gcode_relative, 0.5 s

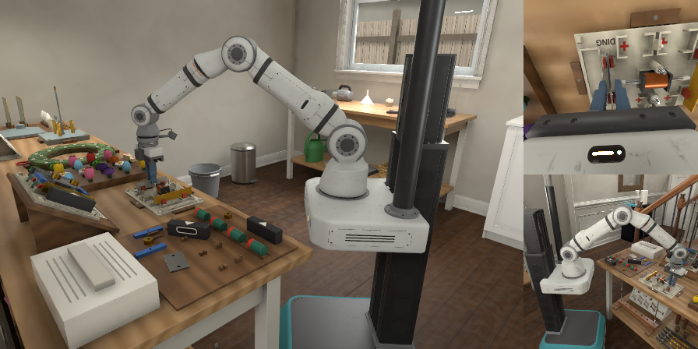R 697 -78 39, 0 0 -100, -71 70 0, 13. Base. Camera 257 1040 459, 5 -94 -33, -100 -6 0

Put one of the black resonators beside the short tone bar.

G91 G1 X-5.9 Y8.2 Z26.7 A0.0 B0.1 C-1.7 S12.9
